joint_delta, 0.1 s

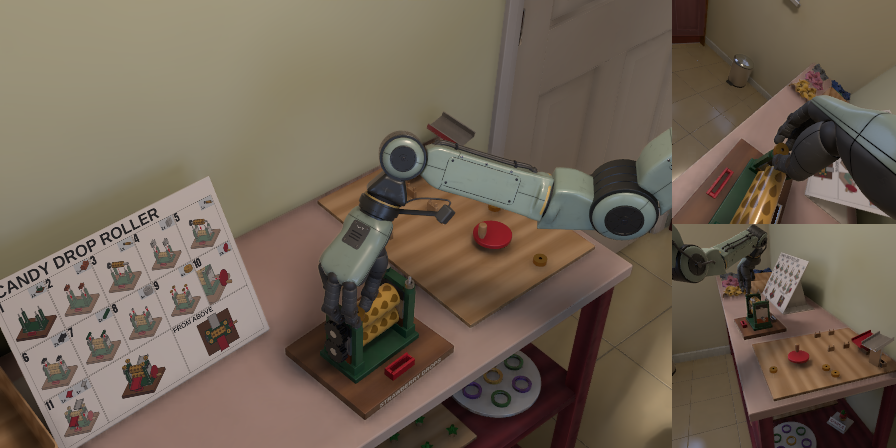R joints -33 32 72 31 -83 -55, 550 442 174, -1 0 -100, 0 100 0, 16, tips 20 39 148, 32 74 150, 8 75 149, -13 50 68. Torso joints 829. Base. Camera -197 1321 1358, 51 -56 -66, -74 -67 0

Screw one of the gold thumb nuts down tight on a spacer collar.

R479450585414554686485t503524491i497485495m500488495r500502499 B500500500
